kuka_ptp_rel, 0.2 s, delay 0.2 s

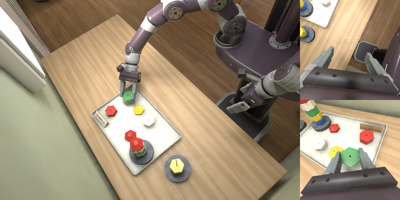R joints 35 33 47 61 77 46 54, 576 -362 62, 67 39 -64, 50 -87 0, 51. L joints -8 0 -1 136 38 40 79, 335 58 215, 13 -41 -90, -99 -16 -6, 94. Torso joints 681. Base. Camera 760 191 923, -24 -45 -86, -73 66 -14

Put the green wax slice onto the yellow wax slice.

R: PTP_REL {A1 -4.15, A2 -4.24, A3 -0.45, A4 3.14, A5 -0.25, A6 -0.43, A7 2.39}
R: GRIP(45.3)
